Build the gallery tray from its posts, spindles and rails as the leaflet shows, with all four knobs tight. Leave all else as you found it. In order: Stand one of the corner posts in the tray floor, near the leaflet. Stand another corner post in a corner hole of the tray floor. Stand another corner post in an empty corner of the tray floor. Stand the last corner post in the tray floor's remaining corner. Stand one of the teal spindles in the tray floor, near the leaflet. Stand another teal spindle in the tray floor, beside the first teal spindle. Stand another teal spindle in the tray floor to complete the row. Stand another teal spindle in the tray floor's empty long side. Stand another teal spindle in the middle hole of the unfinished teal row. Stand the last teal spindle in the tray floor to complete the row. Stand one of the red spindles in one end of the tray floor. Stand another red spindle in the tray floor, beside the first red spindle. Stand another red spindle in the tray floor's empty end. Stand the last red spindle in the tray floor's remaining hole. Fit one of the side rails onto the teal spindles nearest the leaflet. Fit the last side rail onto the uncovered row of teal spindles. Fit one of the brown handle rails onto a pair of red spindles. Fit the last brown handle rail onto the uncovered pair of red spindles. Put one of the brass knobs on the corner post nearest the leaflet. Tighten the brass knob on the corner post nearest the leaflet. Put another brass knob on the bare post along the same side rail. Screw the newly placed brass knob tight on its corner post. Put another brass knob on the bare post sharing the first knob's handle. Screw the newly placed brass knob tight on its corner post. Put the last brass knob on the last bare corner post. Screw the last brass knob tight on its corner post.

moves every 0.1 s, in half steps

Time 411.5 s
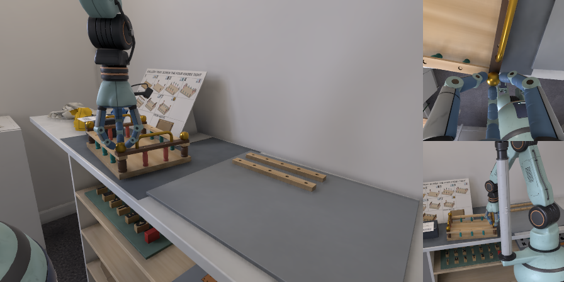C517 R442547393500600499546500411027t500479647i518511646m480509647e437414340

R500496500501388498500m499502500
R500500500498390499500t500499500
R500500500498390499500i501500501
R500500500500390500500
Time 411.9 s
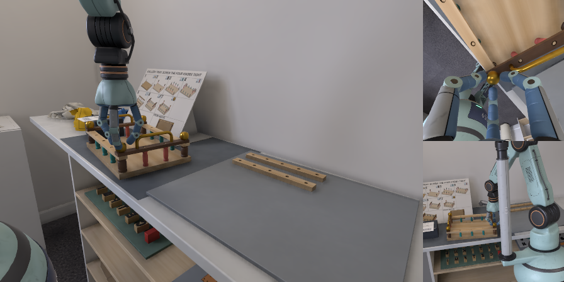C517 R442546393501600499597499476029t500477647i519511646m480511647e437414340

R498500499500392500500
R500500500501390498500
R500500500501388498500
R500500500500388500500
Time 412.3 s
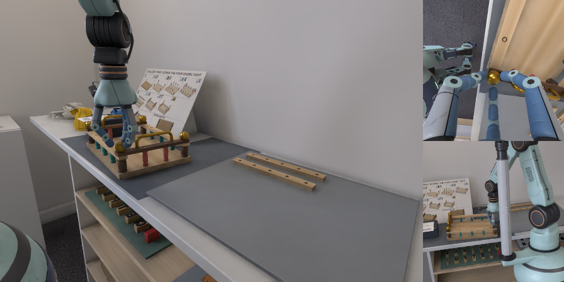C517 R442546393501600501583499556030t500477647i520511647m480511647e437413339

R500500500498390499500
R500500500498392499500
R500500500500390500500
R500500500500390500500m501500500
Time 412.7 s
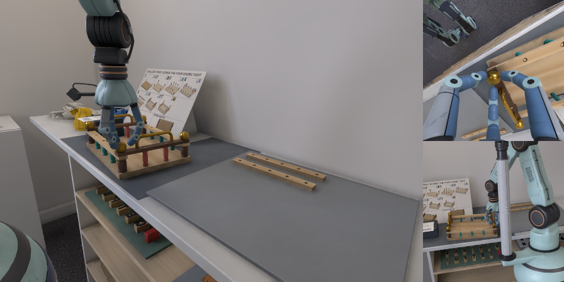C517 R442546393500600501515499599030t500477647i520511647m480511647e437413339

R500500500501390498500
R500500500501390498500
R500500500498388499500
R500500500498390499500
